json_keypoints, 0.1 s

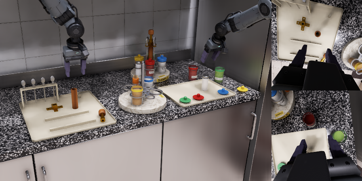R 276 -378 995, 43 1 -90, 4 -100 1, 66. L 252 375 1041, 21 0 -98, 0 -100 0, 59. Base. Camera -1056 720 1522, 83 -41 -39, -44 -90 1
{"right": {"points": [223.7, -379.3, 1103.0, 274.1, -334.7, 994.6, 277.4, -421.1, 995.2]}, "left": {"points": [227.0, 375.2, 1158.5, 251.8, 335.7, 1041.2, 251.9, 414.3, 1041.1]}, "base": [0.0, 0.0, 0.000]}

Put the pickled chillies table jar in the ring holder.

{"right": {"points": [224.1, -425.2, 1094.7, 284.3, -390.6, 987.8, 272.6, -476.2, 988.4]}, "left": {"points": [227.2, 375.2, 1158.6, 251.9, 335.7, 1041.3, 252.0, 414.4, 1041.2]}}
